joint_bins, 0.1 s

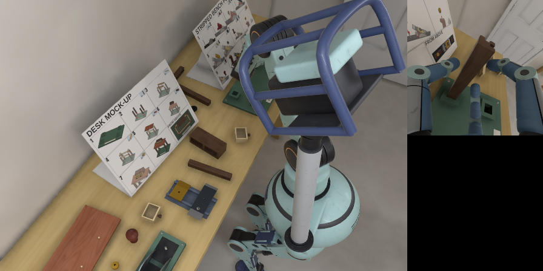R joints 37 30 119 -123 57 -103, 330 -497 128, 8 -97 -25, -100 -8 -5, 49, tips 0 -36 147, 26 15 146, -27 16 147. Torso joints 226. Base. Camera -40 721 1167, 28 -52 -80, -88 -48 1

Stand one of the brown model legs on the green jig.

128 128 128 128 128 128 86 128 128 128 128 128 128 128 128 128 128 128 128 128
